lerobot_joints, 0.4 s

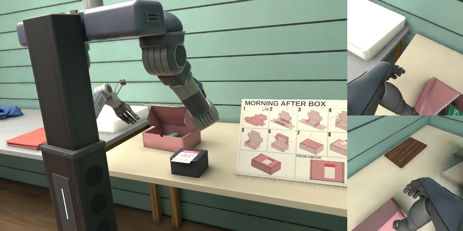R joints -5 45 -39 93 2 -106 114, 539 19 254, 30 51 -81, 53 -79 -30, 70, tips 15 4 125, 21 89 126, 4 89 125, -13 89 122, -28 91 109. L joints 60 14 -31 99 28 -74 44, 503 342 135, 37 -59 -72, -61 -73 29, 96, tips 15 11 123, 21 -103 125, 4 -105 126, -12 -103 122, -27 -101 104. Torso joints 640. Base. Camera -596 -741 532, 77 59 -25, 59 -81 -8
{"right_j1.pos": -5.4, "right_j2.pos": 45.4, "right_j3.pos": -39.2, "right_j4.pos": 92.9, "right_j5.pos": 2.0, "right_j6.pos": -106.3, "right_j7.pos": 113.8, "right_grip.pos": 73, "right_thumb_x.pos": 14.8, "right_thumb_y.pos": 3.9, "right_thumb_z.pos": 124.7, "right_index_x.pos": 20.9, "right_index_y.pos": 89.0, "right_index_z.pos": 125.8, "right_middle_x.pos": 3.6, "right_middle_y.pos": 89.0, "right_middle_z.pos": 125.4, "right_ring_x.pos": -12.7, "right_ring_y.pos": 89.1, "right_ring_z.pos": 121.6, "right_little_x.pos": -27.5, "right_little_y.pos": 91.2, "right_little_z.pos": 108.5, "left_j1.pos": 60.4, "left_j2.pos": 13.9, "left_j3.pos": -31.5, "left_j4.pos": 98.7, "left_j5.pos": 27.7, "left_j6.pos": -73.6, "left_j7.pos": 43.8, "left_grip.pos": 100, "left_thumb_x.pos": 14.7, "left_thumb_y.pos": 10.9, "left_thumb_z.pos": 123.4, "left_index_x.pos": 20.7, "left_index_y.pos": -103.4, "left_index_z.pos": 125.0, "left_middle_x.pos": 3.7, "left_middle_y.pos": -105.0, "left_middle_z.pos": 125.7, "left_ring_x.pos": -12.5, "left_ring_y.pos": -102.6, "left_ring_z.pos": 121.9, "left_little_x.pos": -27.3, "left_little_y.pos": -101.2, "left_little_z.pos": 104.0, "t1.pos": 640.3, "forward.pos": 0.0, "left.pos": 0.0, "turn_left.pos": 0.0}

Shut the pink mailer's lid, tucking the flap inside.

{"right_j1.pos": -10.1, "right_j2.pos": 56.7, "right_j3.pos": -40.3, "right_j4.pos": 82.5, "right_j5.pos": 7.7, "right_j6.pos": -105.3, "right_j7.pos": 100.2, "right_grip.pos": 73, "right_thumb_x.pos": 14.8, "right_thumb_y.pos": 3.8, "right_thumb_z.pos": 124.7, "right_index_x.pos": 20.8, "right_index_y.pos": 89.2, "right_index_z.pos": 125.8, "right_middle_x.pos": 3.6, "right_middle_y.pos": 89.3, "right_middle_z.pos": 125.4, "right_ring_x.pos": -12.6, "right_ring_y.pos": 89.4, "right_ring_z.pos": 121.5, "right_little_x.pos": -27.2, "right_little_y.pos": 91.8, "right_little_z.pos": 108.9, "left_j1.pos": 60.9, "left_j2.pos": 19.4, "left_j3.pos": -31.4, "left_j4.pos": 88.2, "left_j5.pos": 40.8, "left_j6.pos": -68.5, "left_j7.pos": 21.7, "left_grip.pos": 100, "left_thumb_x.pos": 14.7, "left_thumb_y.pos": 11.9, "left_thumb_z.pos": 123.3, "left_index_x.pos": 21.4, "left_index_y.pos": -105.6, "left_index_z.pos": 124.3, "left_middle_x.pos": 3.8, "left_middle_y.pos": -106.0, "left_middle_z.pos": 125.5, "left_ring_x.pos": -12.3, "left_ring_y.pos": -106.4, "left_ring_z.pos": 121.9, "left_little_x.pos": -28.0, "left_little_y.pos": -104.1, "left_little_z.pos": 102.3, "t1.pos": 640.3, "forward.pos": 0.0, "left.pos": 0.0, "turn_left.pos": 0.0}
